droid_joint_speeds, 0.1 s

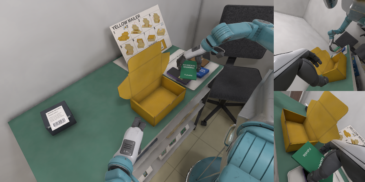R joints 91 50 -70 130 63 -78 47, 481 -131 917, 0 0 -100, 86 51 0, 75, tips 15 2 125, 21 91 126, 4 91 125. L joints 5 41 47 121 118 -86 -43, 384 332 970, 32 -55 -77, -39 66 -64, 46, tips 15 -16 125, 22 -77 125, 4 -77 125. Torso joints 191. Base. Camera 181 507 1471, 51 -45 -73, -71 -70 -6

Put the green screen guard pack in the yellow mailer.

[0.13, -1.26, -0.24, -0.34, -0.61, -1.15, 1.65, 0.38, 0.000, 0.000, 0.000, 0.000, 0.000, 0.000, 0.000, 0.000, 0.000, 0.00, 0.00, 0.01, 0.01, 0.00, 0.00, 0.01, 0.52, 0.000, 0.000, 0.000, 0.000, 0.000, 0.000, 0.000, 0.000, 0.000, 0.000, 0.000, 0.000, 0.00]
